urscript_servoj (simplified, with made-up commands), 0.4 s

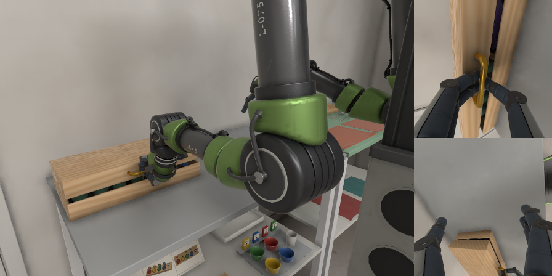R joints -9 -20 134 -18 -62 -154, 438 -203 1047, 26 0 -97, -93 26 -25, 126, tips 0 -75 145, 12 74 147, -12 74 147. L joints -3 -19 110 -1 -71 3, 496 207 940, 87 0 -50, -50 0 -87, 0, tips 0 3 144, 12 -4 145, -12 -4 145. Torso joints 768. Base. Camera -186 505 1290, 75 -58 -32, -62 -79 -1
right: servoj([-0.1484, -0.3516, 2.3306, -0.3217, -1.0784, -2.6915])
right: rq_move(0)
right: set_thumb([0.000, -0.075, 0.145])
right: set_index([0.012, 0.074, 0.147])
right: set_middle([-0.012, 0.074, 0.147])
left: servoj([-0.0517, -0.3326, 1.9254, -0.0153, -1.2418, 0.0566])
left: rq_move(255)
left: set_thumb([0.000, 0.003, 0.144])
left: set_index([0.012, -0.004, 0.145])
left: set_middle([-0.012, -0.004, 0.145])
set_torso([0.768])
set_base([0.000, 0.000, 0.0000])

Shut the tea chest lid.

right: set_index([0.012, 0.074, 0.146])
right: set_middle([-0.012, 0.074, 0.146])
left: servoj([-0.0552, -0.3337, 1.8930, -0.0172, -1.2127, 0.0611])
left: set_thumb([0.000, -0.007, 0.138])
left: set_index([0.012, 0.004, 0.141])
left: set_middle([-0.012, 0.004, 0.141])
set_base([0.000, 0.000, 0.0002])
